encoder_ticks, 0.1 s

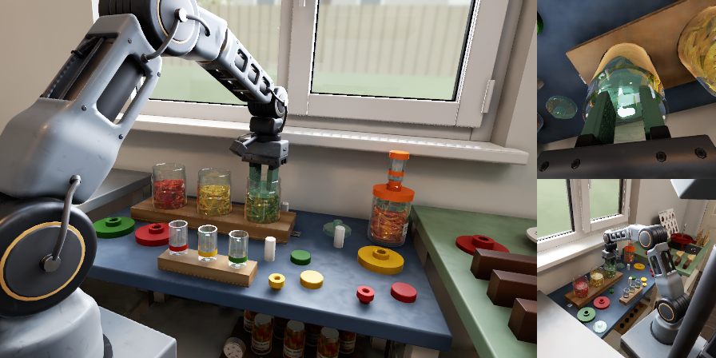R joints 5 30 85 0 65 -6, 565 -48 121, -1 0 -100, 0 100 0, 31. Torso joints 404. Base. Camera -116 -356 338, 88 38 -27, 41 -91 5
2110,2392,3014,2046,2789,1985,31,404,0,0,2048

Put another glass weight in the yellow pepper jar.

2110,2393,3014,2046,2790,1985,36,404,0,0,2048
